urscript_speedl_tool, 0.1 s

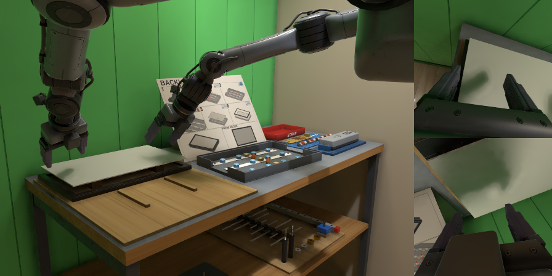R -142 249 1078, -55 77 33, -71 -21 -67, 80. L -369 249 896, -29 77 57, 72 -22 66, 80. Base. Camera 342, 0 22 97, 100 0 0

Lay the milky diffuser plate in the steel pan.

speedl(in_tool([0.058, -0.033, 0.088, -0.05, 0.01, -0.07]), a=5) # right
rq_move(37) # right
speedl(in_tool([-0.066, -0.022, 0.085, 0.05, 0.02, -0.07]), a=5) # left
rq_move(38) # left
set_base([0.000, 0.000, 0.00])
